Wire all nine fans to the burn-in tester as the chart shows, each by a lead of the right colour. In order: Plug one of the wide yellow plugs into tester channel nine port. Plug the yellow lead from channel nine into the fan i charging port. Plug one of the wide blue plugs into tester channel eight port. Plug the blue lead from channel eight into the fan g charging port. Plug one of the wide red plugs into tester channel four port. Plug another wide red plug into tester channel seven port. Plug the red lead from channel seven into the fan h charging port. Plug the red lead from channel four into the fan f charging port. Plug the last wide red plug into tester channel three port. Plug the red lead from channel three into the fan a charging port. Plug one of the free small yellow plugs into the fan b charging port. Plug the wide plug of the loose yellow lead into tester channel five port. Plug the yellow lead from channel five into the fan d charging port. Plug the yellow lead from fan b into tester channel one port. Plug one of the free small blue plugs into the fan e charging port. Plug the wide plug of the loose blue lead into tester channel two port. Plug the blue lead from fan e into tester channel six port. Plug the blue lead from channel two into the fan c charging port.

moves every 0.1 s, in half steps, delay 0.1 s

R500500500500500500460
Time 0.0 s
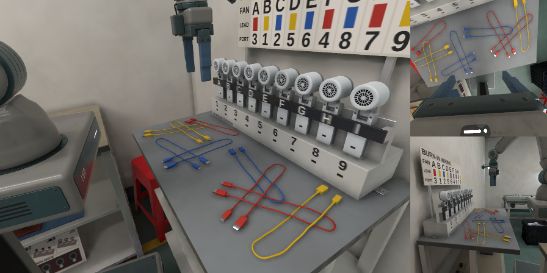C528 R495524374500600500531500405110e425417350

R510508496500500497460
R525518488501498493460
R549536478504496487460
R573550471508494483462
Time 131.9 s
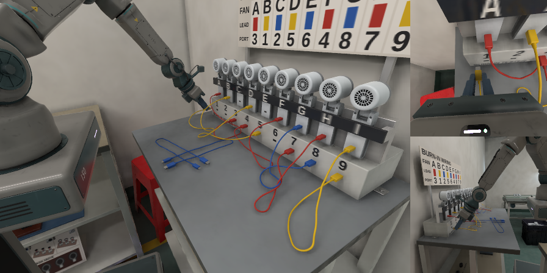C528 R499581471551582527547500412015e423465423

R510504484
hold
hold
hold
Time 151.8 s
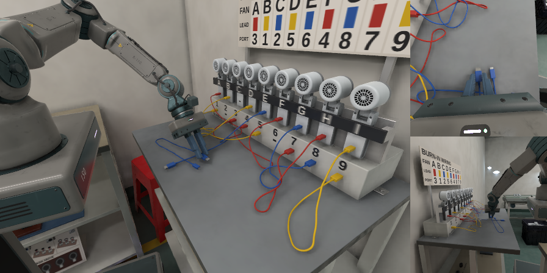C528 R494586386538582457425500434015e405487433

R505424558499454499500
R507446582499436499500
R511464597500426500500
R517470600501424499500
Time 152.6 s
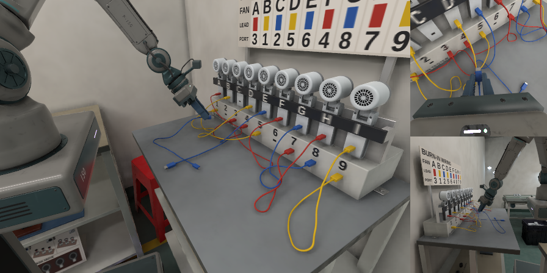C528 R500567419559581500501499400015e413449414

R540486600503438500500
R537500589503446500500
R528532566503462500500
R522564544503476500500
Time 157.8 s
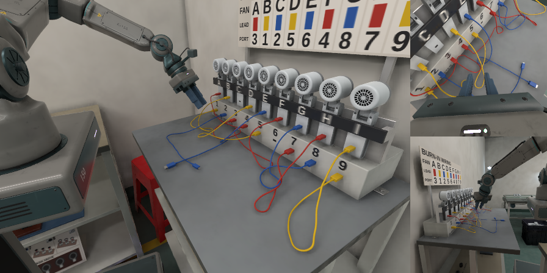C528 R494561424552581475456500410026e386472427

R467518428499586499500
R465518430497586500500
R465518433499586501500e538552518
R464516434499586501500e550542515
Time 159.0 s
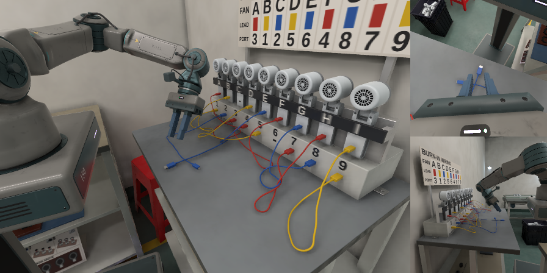C528 R473572386464582455422500563026e411498435

R478538468500552500500
R487540482500532500500e535526495
R494532492500514500500e514526500
R499520499
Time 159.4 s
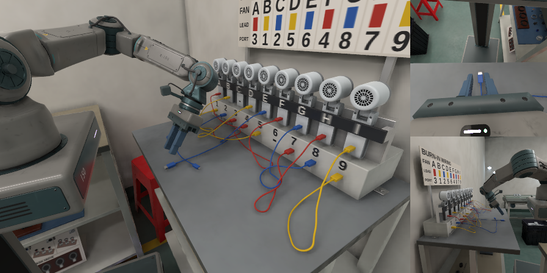C528 R470579380451582470447500585026e423501433

hold
R500502500
hold
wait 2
R501512501
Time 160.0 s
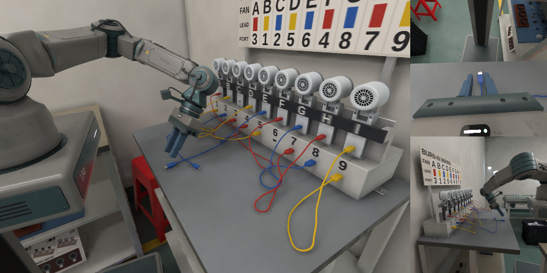C528 R470581380452582470447500585026e423503434

R503526503500498500500
R503538506
R501540504
R501534501
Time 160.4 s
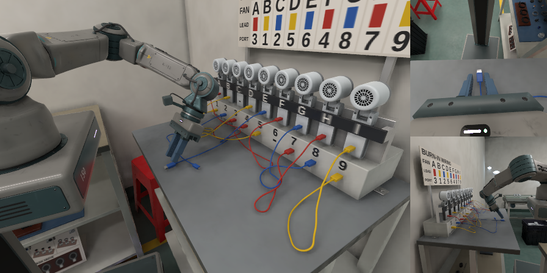C528 R470586381452582469446500584026e424505434

R501522499
R500512500
R500508500
R500506500
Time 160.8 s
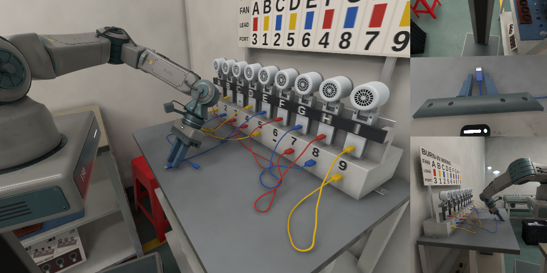C528 R470591381452582469446500584026e425508433

R501506499
hold
R500504500500500500474
hold
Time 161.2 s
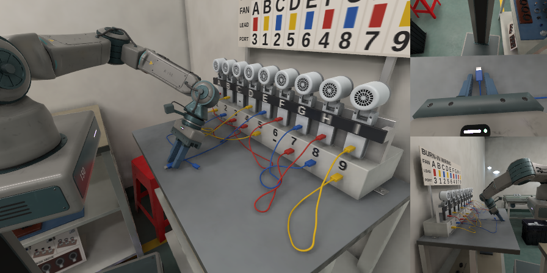C528 R470591381452582469446500584026e425508433

hold
hold
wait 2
R499484501e493494502
R500460500500498500500e490484502
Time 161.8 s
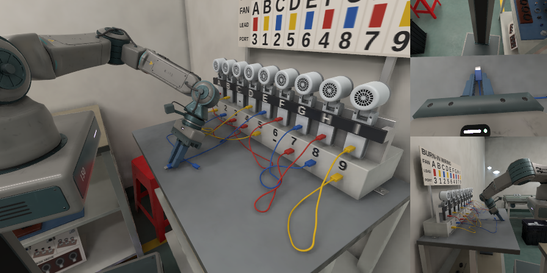C528 R470591381452582469446500584015e425508433

R510430496500486500500e484464502
R521416493500472500500e483452500
R541428490500450500500e479466502
R558450486499430501500e473484505
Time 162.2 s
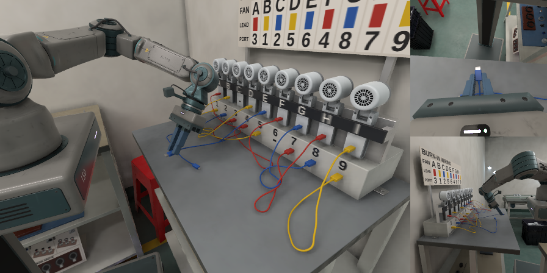C528 R473577380456582463436500577015e422502434

R568470485499418501500e470492505
R571478488500416500500e472492503
R571482488500416500500e469488503
R572482489500416500500e470480502
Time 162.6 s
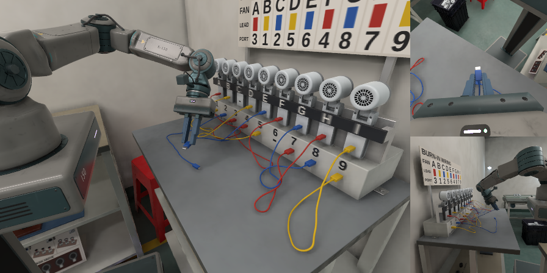C528 R486571378482582445405500532015e417499434

R573482491500416500500e479472499
R573482493501416499500e482462496
R572482495501416499500
R569482498501416499500
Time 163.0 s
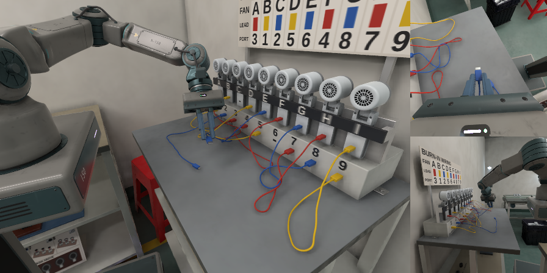C528 R501567377515582444403500474015e413494434

R569482500501416499500
R568482502501416499500
R562484502501424499500
R554484502501434499500
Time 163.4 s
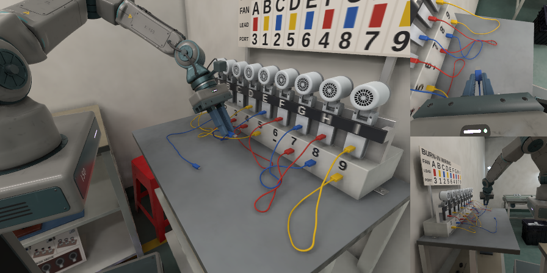C528 R515564377543581461433500426015e417474428

R545486502501440499500
R541484504501444499500
R540482505501448499500
R541482507501450499500
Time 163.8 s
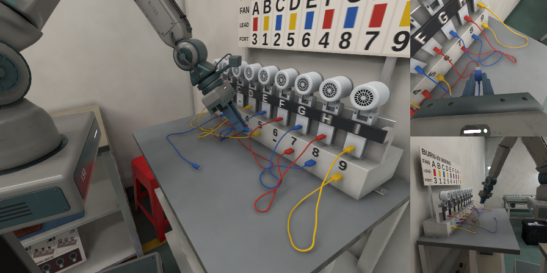C528 R524561377555581481468500405015e437445402

R540484508501444501500e569456363
R544484506501438501500e562470368
R544494504501436501500e563488372
R544518504501436499500e575510375
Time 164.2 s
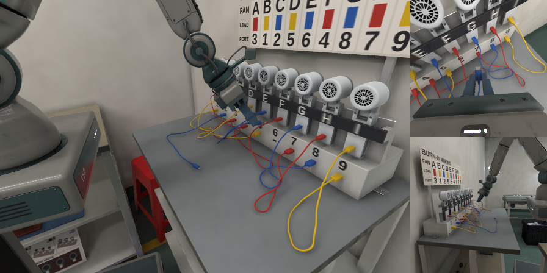C528 R532558378558581503506499400015e452434374

R541546504501440501500e585536384
R537578505501454501500
R531598508501470501500
R527600518501484501500
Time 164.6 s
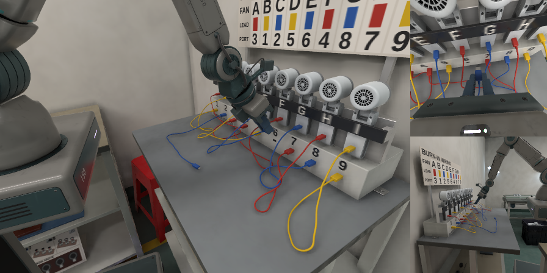C528 R541568379554581524542500409015e468440354

R523582528
R509552537500498500500
R495526542
R491508535
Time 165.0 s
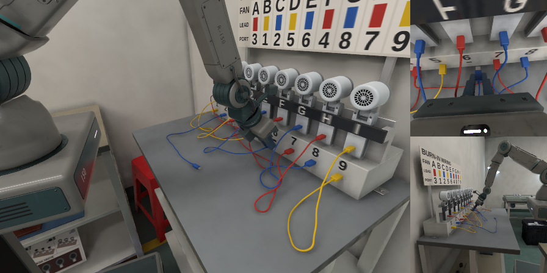C528 R544582385552581528547500411015e479453355

R493502521
R496502507
hold
hold
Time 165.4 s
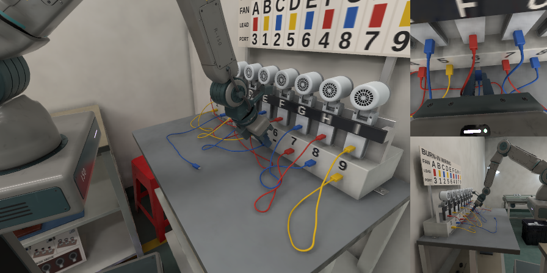C528 R543582389552581527546500411015e479454361

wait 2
R506498503
R511498508
R517500511
R520504511
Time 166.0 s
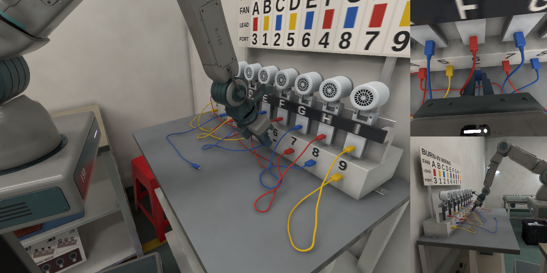C528 R544582390552581527546500411015e479454361

R524502510
R527500512
R527500512500500500500
hold
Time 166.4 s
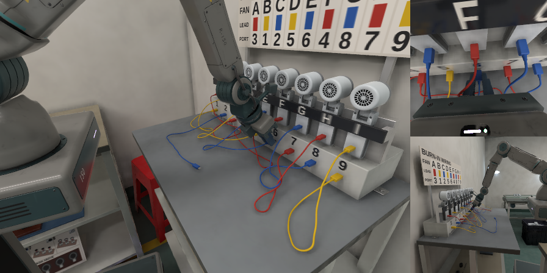C528 R547582392551581527547500412015e480456360

hold
R507500501
R499500499
R497500497
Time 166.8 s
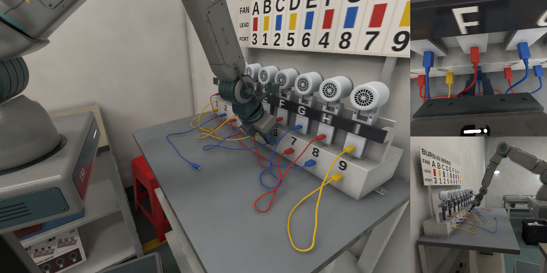C528 R548582392551582527546500411015e480456361

hold
hold
R499500499500500500511
hold
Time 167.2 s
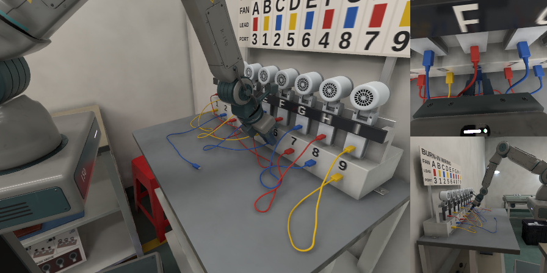C528 R548583392552581527546500411015e480456361

hold
hold
R493492496
R480478489
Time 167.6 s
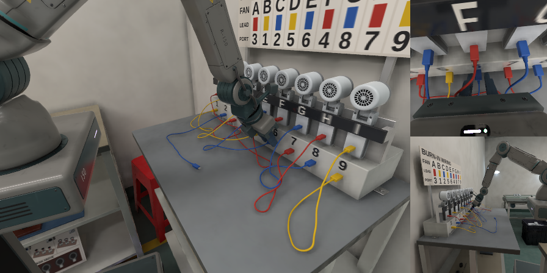C528 R547583392552581527546500411026e480456361

R463456481
R447436474
R446426472
R454430478500504500500
